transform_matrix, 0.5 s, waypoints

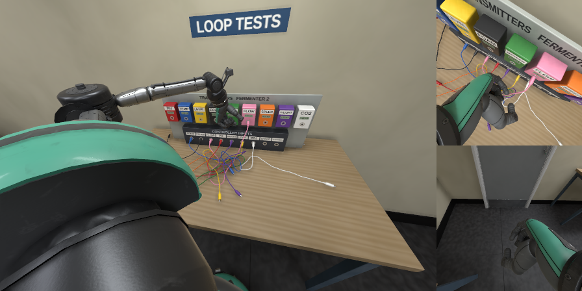R 420 -418 177, 38 26 -89, 26 -95 -17, 10, tips 18 29 106, 18 65 108, 7 43 74, -10 40 66, -22 39 59. L 484 453 221, 46 -57 -68, -2 -77 64, 12, tips 18 -28 107, 18 -66 108, 7 -43 74, -10 -40 66, -21 -39 59. Base. Head 51 37. Camera 87 68 559, 45 63 -64, 78 -62 -6
right matrix: 0.888 0.261 0.379 0.420 0.168 -0.950 0.262 -0.418 0.428 -0.169 -0.888 0.177; gripper: 0.010; thumb: 0.018 0.029 0.106; index: 0.018 0.065 0.108; middle: 0.007 0.043 0.074; ring: -0.010 0.040 0.066; little: -0.022 0.039 0.059
left matrix: 0.888 -0.018 0.460 0.484 0.280 -0.771 -0.571 0.453 0.365 0.636 -0.680 0.221; gripper: 0.012; thumb: 0.018 -0.028 0.107; index: 0.018 -0.066 0.108; middle: 0.007 -0.043 0.074; ring: -0.010 -0.040 0.066; little: -0.021 -0.039 0.059
base: 0.000 0.000 0.000
head: 0.898 0.643

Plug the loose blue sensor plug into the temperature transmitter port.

right matrix: 0.888 0.261 0.378 0.420 0.168 -0.951 0.262 -0.418 0.428 -0.169 -0.888 0.177; gripper: 0.011; thumb: 0.018 0.029 0.107
left matrix: 0.891 -0.450 0.059 0.447 -0.254 -0.603 -0.756 0.443 0.376 0.658 -0.652 0.206; gripper: 0.011; index: 0.017 -0.065 0.108; middle: 0.007 -0.044 0.073
